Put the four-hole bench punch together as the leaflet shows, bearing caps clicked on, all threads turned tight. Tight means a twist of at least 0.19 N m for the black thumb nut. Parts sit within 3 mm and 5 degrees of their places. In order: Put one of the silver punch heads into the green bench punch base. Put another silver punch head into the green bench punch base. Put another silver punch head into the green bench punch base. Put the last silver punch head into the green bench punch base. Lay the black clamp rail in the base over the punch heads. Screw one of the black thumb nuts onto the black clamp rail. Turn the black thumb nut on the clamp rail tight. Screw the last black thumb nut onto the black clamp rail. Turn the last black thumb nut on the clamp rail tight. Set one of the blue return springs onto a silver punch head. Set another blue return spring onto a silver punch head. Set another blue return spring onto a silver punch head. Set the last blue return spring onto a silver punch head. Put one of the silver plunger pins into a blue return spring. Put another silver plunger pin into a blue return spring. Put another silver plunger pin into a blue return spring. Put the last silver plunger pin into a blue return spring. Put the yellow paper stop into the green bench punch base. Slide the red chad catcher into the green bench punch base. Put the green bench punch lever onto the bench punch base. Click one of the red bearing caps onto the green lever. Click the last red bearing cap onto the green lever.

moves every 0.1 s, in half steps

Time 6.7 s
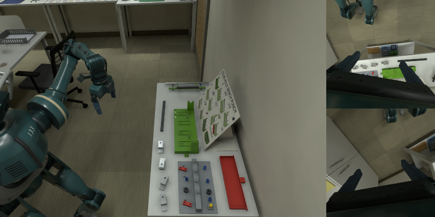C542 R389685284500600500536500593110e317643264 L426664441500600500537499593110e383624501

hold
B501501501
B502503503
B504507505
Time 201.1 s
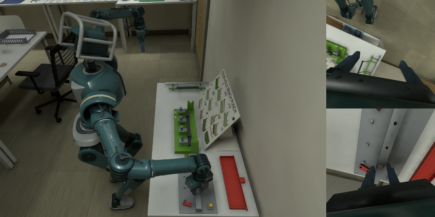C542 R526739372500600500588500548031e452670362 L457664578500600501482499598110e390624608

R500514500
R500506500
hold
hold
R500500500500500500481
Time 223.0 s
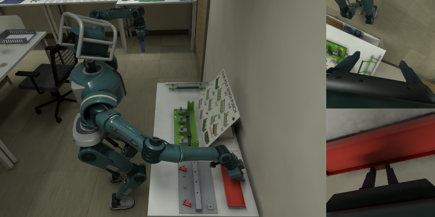C542 R580740390555583497506500600027e478674382 L457664579500600501482499598110e390624608

R412462481500524500500
R401468479500532500500
R400476481502546501500
R404484485502558501500
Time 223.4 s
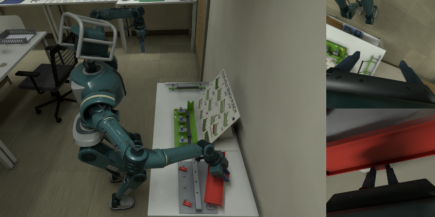C542 R560733386553583483530500595027e463669368 L457664578500600501482499598110e390624608

R417492488500564500500
R426498491499568502500
R432500493499568502500
R433500497500568500500
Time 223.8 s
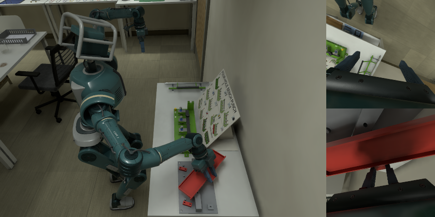C542 R543732384539583461572500570027e460669366 L457664579500600501482499598110e390624608

R435502498500568500500
R433502500500568503500e516496509
R433502500500566503500e516496509
R432502501500568500500e513500506
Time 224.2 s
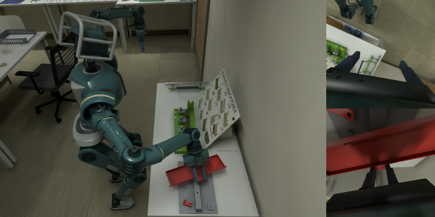C542 R529732384515584447596500527027e462669368 L457664579500600501482499598110e390624608

R434502503500568500500e509502505
R435500504500566500500
R432502504502566501500
R432502504502566501500
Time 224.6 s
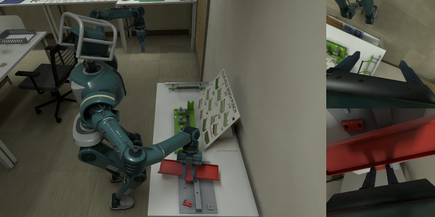C542 R514733384488584447597499476027e463670368 L457664579500600501482499598110e390624608

R435502507499566502500
R434502508499566502500
R434500508500568500500
R435500510501568498500
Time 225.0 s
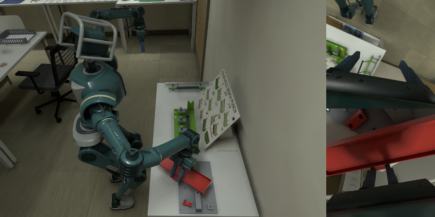C542 R500733386464584460574500433027e459671366 L457664579500600501482499598110e390624608

R437502511500566500500
R438504512500566500500
R439512515500566500500
R442524518500564500500
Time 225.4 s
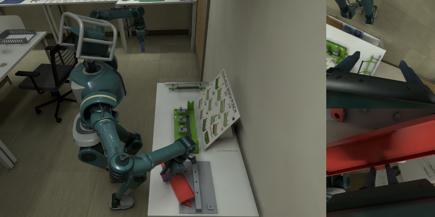C542 R486734389449584482532500405027e450671361 L457664579500600501482499598110e390624608

R452540519500554500500
R466550518500540500500
R480542514500524500500
R489528509501512498500
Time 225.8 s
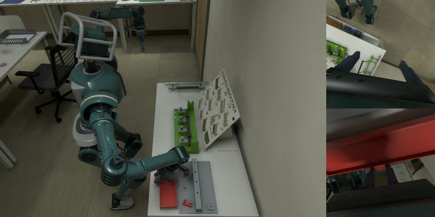C542 R478744392445584499501500400027e445672359 L457664578500600501482499598110e390624608

R496518505501506498500
R497510503500504500500
R499504502
R499502502
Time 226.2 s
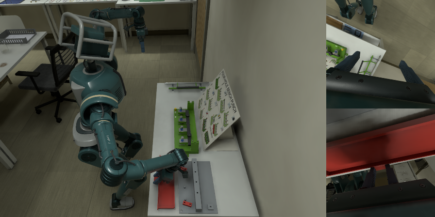C542 R477746393446584501497500400027e445672359 L457664578500600501482499598110e390624608

hold
hold
hold
R500504500
R500508500
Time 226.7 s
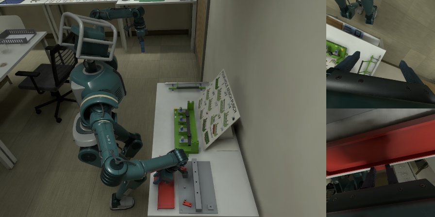C542 R477747393446584501498500400027e445673359 L457664578500600501482499598110e390624608

R500508500
R501508498
R501508498
R498508499
R500500500500500500500
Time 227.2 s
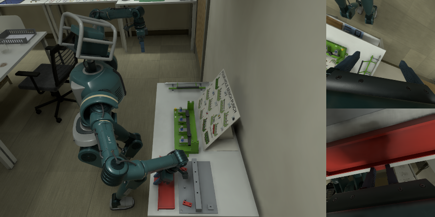C542 R477748393446584502498501400027e446673359 L457664579500600501482499598110e390624608

hold
R500500500498500499500
hold
hold
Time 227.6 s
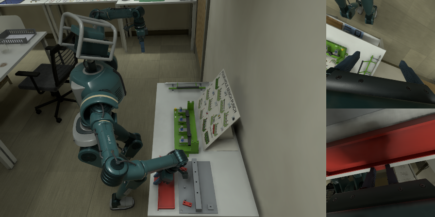C542 R477748393446584502498501400027e445673359 L457664579500600501482499598110e390624608

hold
R498500499500500500510
R498500499498500499509
hold
hold
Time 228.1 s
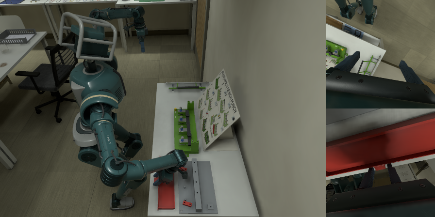C542 R477748393446584501498500400036e445673359 L457664578500600501482499598110e390624608

R500494500
R500478500
R501464498500494497507
R503466497500472484500
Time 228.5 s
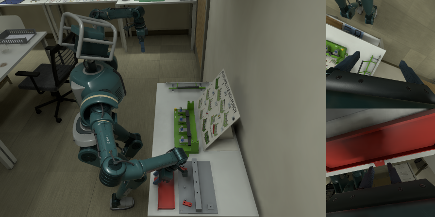C542 R477744393447585500500500400041e444672359 L457664578500600501482499598110e390624608

R504474495504450471500
R503486497508438467500
R503494497512434468500
R504496498515434471500
